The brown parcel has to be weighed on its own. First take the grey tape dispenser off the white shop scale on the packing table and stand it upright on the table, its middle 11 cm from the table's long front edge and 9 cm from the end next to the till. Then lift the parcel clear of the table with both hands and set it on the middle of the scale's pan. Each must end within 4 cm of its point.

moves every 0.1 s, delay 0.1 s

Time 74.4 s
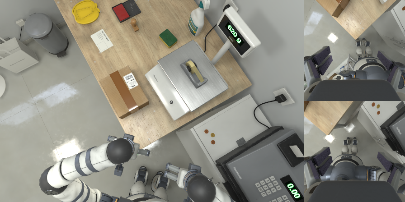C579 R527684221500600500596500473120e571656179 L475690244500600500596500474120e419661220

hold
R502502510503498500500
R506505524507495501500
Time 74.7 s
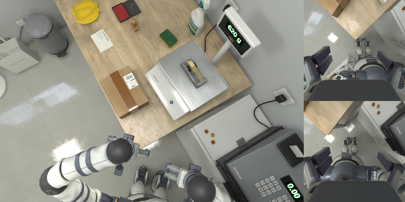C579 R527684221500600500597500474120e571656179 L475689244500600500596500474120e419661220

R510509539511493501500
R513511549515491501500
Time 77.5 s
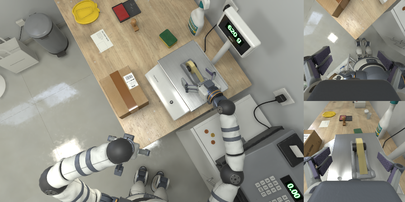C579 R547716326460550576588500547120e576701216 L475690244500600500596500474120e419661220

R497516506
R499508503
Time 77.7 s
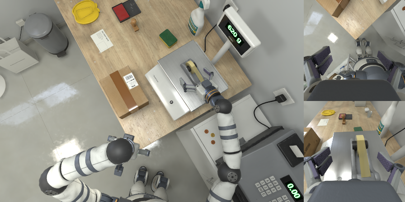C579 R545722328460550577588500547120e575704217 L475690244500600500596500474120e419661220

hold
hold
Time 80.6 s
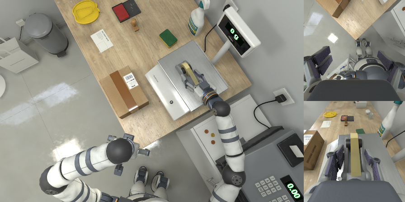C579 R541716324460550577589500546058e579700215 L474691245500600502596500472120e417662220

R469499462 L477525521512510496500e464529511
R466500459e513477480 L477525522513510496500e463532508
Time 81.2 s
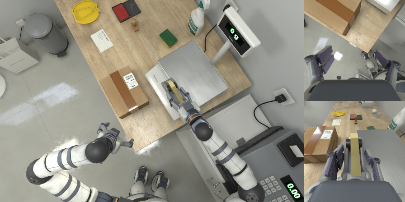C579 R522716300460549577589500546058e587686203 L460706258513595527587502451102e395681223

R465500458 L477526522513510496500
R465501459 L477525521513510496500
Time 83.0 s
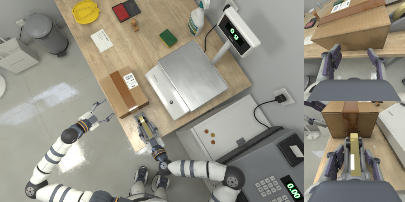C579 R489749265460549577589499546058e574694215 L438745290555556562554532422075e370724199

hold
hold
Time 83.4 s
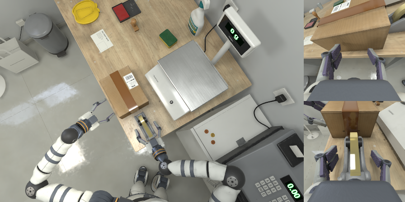C579 R489749265460550577589500546096e574694215 L438745290556556562554532422075e370724199

hold
hold
R501484503498500502500
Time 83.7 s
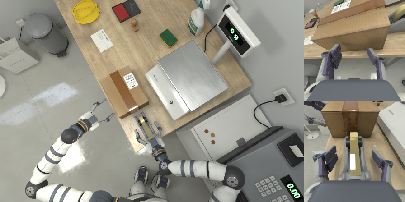C579 R489749265460550577589500546096e574694215 L438745290556556562555532422075e370724199

R501466506496499504460
R502452508495498506460
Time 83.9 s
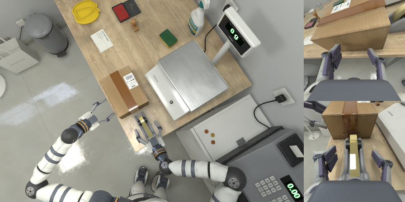C579 R489745266459550576589502546096e575693214 L438745290556556562554532422075e370724199

R502449510494498507460
R505453519493498509500
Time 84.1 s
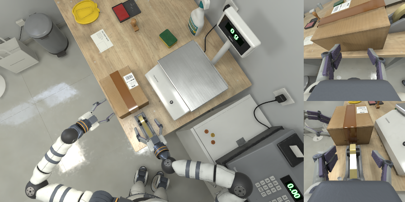C579 R490735267455552573588508548092e577687210 L438745290556556562554532422075e370724199

R509463531493498510460
R514481542494498510460e502502500
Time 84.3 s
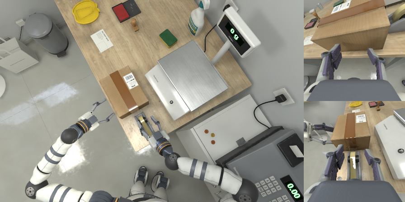C579 R490728270452553571587514548060e579681206 L438745290556555562555532422075e370724198

R518496550494498509460e502517511
R519507553494499508460e501531519
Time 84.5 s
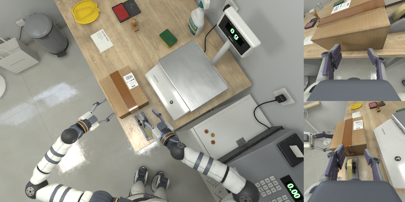C579 R493723281447553566584525548055e579681205 L438745290555556562555532422075e370724198

R518510554495499508460e498542524
R512518551494499508473e490550528 L500501500
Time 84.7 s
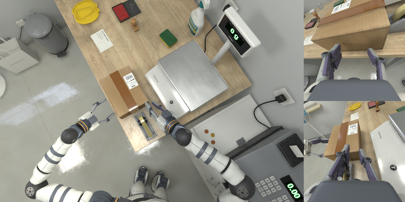C579 R497724293443553563582532548013e579687209 L438745290555556562555532422075e370724198

R506522548494499508500e480551527
R496530539495499508500e472545525
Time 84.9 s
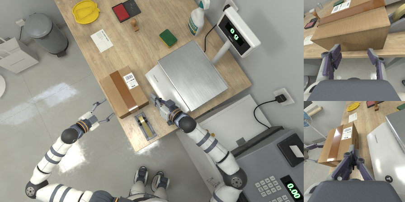C579 R499727303439552560579539547000e577697214 L438745290555556562555532423075e370724198

R488532529496499507500e470536518
R485530519496499505500e472528512
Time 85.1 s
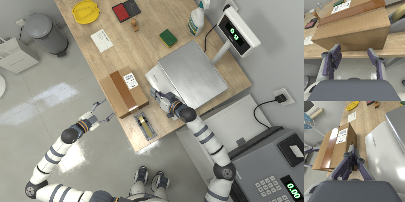C579 R497733311435551557576545547000e571707219 L438745290555556562555532423075e370724198

R488523512497500503500e479520508
R492514505e489510503
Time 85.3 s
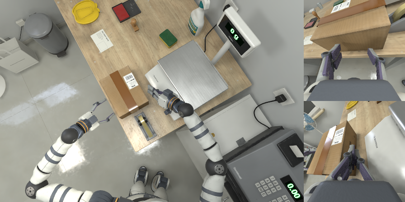C579 R494738314433550555574549546000e565713222 L438745290555556562555532422075e370724199

hold
hold
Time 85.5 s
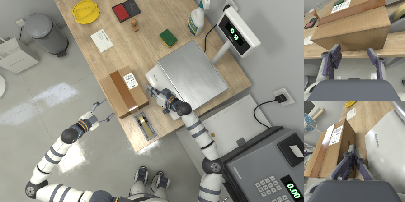C579 R493740315433550555574550545000e562715223 L438745290555556562555532422075e370724199

R500502500500500500500
hold
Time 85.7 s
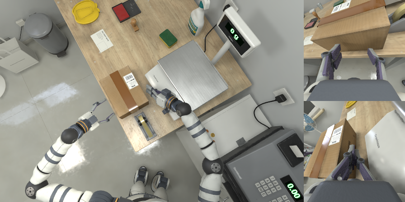C579 R493740315433550555574549545000e562715223 L438745290556556562555532422075e370724198

hold
R494501497 L507501504
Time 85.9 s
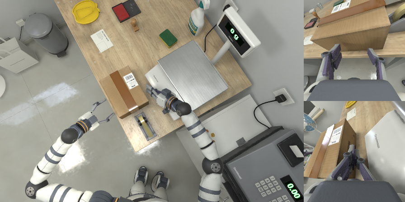C579 R493740315433550555574550545000e562715223 L438745290556556562555532422075e370724198

R489501494 L512501508
R488500494 L512501508
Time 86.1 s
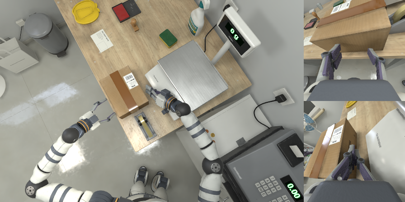C579 R491741314433550555574550545000e562715223 L440745291556556562554532422075e370724199

R491498496 L509499505
R493493497 L506493502
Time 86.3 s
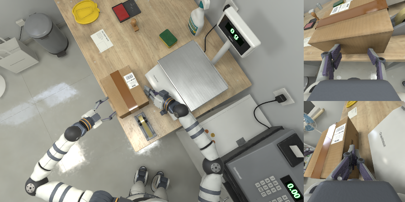C579 R490741314434550555575549545000e562714223 L441745293555556562555532423075e371722202

R493485497 L505485501
R493476497 L504475501
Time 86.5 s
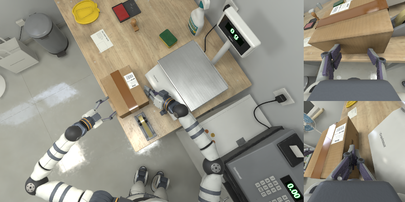C579 R490739314434551555575549545000e562713223 L442744293555556562555532423076e371722203

R493474497 L504473501
R493481498 L504481502
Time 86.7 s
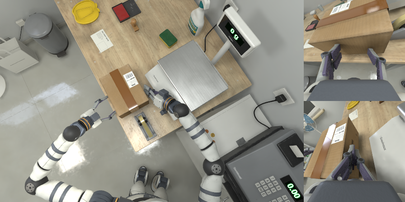C579 R490734313434551556575548545000e562711223 L442739293555556562555531422076e371721203

L505493501
hold
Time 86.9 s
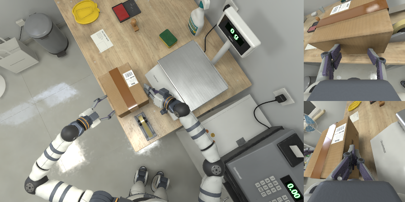C579 R490731313434551555575548545000e561708223 L442736293555556562555531422076e371720204

R493499497
hold
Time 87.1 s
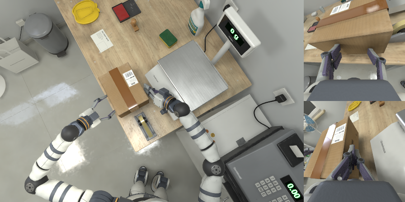C579 R490731314434551555575548545000e561708223 L442736293555556562555531423076e371720204

R494497497 L504497501
R498487497500500502500 L508487503501502500500
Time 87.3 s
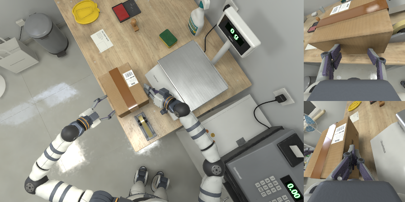C579 R490731313434551555575548545000e561708223 L442736293555556562555531423076e371720204

R504475497500502502500 L514474505501503500500
R512464497499503502500 L521463507501505500500
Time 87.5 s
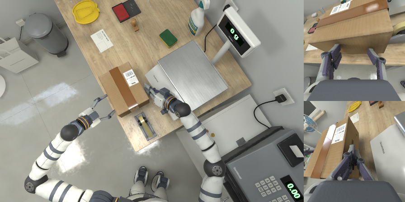C579 R491728313435550557575548544000e561707222 L443732293556556561554531422076e372719205

R519459497499504502500 L527458509501506500500
R527461498501505503500e516485491 L536460512501507500500
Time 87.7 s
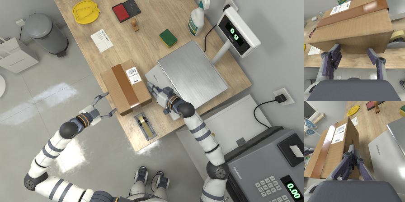C579 R496720313436550558577549542000e563703221 L446724295558556559551531420076e373715209

R536467499502505504500 L544467513501507500500
R543479501503505505500 L551478514501507499500
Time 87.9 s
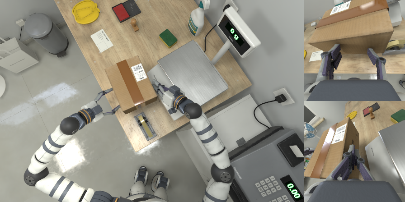C579 R503712313439549562578549539000e566699219 L453717298560557556547531418076e377709215

R546489502504505505500 L555488515502506499500
R548496503504505505500 L557494515502506499500e533481531
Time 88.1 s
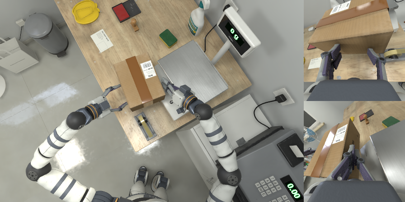C579 R514708314440546566578550537000e572698217 L463713301563557553544531415076e382702221

R548499503504505505500 L557497514501506499500e536486531
R547501504504504505500 L557499514501506499500
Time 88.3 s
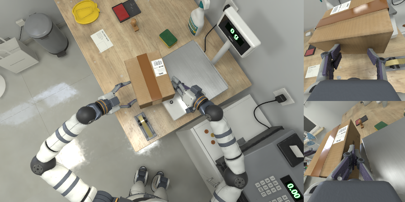C579 R525708315442542569579551535000e579699214 L474713304565557551540531414076e388698227

R547501504504504505500 L557500514502506499500
R548500504504505504500 L558499514502506499500
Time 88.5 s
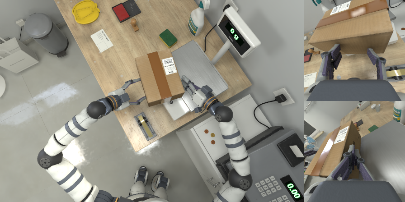C579 R536708317443539573578552534000e584702212 L484713308567557548537531412076e396696234

R549501504504505504500e514515493 L559499514501506499500
R548501505504505504500e510516495 L558499514501505499500
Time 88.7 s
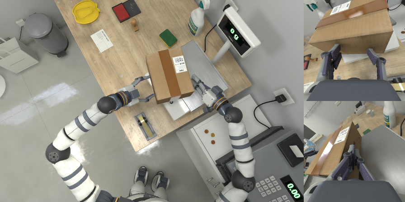C579 R547708318445536576579553532000e589704210 L495713311569557545533531411076e404694239

R546502505504504504500 L557500514501505499500
R540504504504504504500 L551503512501505499500
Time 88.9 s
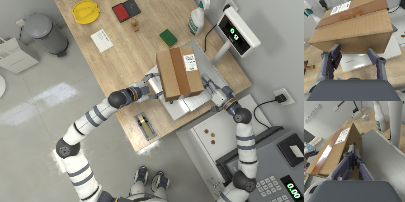C579 R559709319448532579579554530000e591707209 L506713314570557543530531410076e414693244

R532506504503503503500 L543504509
R522508504502502502500 L534507506502502499500
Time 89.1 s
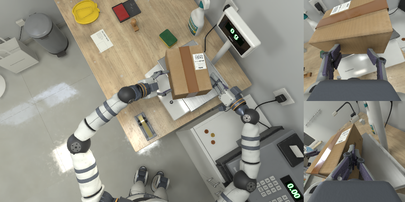C579 R568710320449529581579554529000e592710208 L515714317572557540526531408075e424693247

R513509503501501501500 L525508505
R507512503 L519511503501501499500e515511505
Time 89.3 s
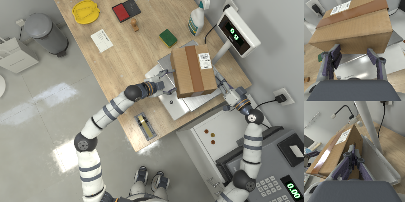C579 R573711321451528582579554529000e592711208 L521716318572557539525531408075e430694249

R502511502 L514510501
R498507502 L510507500
